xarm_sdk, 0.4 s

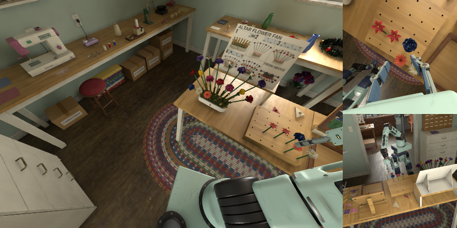R 424 -406 187, 13 13 -98, 49 -87 -5, 72. Base. Camera -12 158 786, 54 18 -82, 32 -95 0
arm.set_servo_cartesian([423.9, -406.2, 187.5, -177.2, -10.4, 28.6])
arm.set_gripper_position(442)
base.move(0.0, 0.0, 0.0)

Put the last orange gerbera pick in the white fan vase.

arm.set_servo_cartesian([423.3, -404.6, 148.2, -177.2, -10.4, 28.6])
base.move(0.1, 0.0, 0.0)
